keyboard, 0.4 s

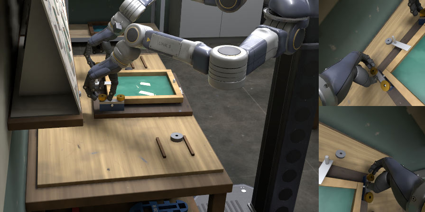R -182 648 1573, 0 100 1, -99 0 15, 30, tips 15 24 124, 24 69 126, 6 69 125, -10 41 61, -22 40 56. L -141 646 1313, 0 100 0, 99 -1 -16, 30, tips 15 -24 124, 24 -70 126, 6 -69 125, -10 -41 63, -22 -40 57. Base. Camera 727, 2 46 89, 100 -5 0

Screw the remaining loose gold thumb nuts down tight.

R> r1 w1 q38 x1 thumb 0 1 0 index -1 1 0 ring 0 -2 4 little 0 0 2 L> q38 x1 middle 1 0 0 ring 0 0 1 little -1 0 1
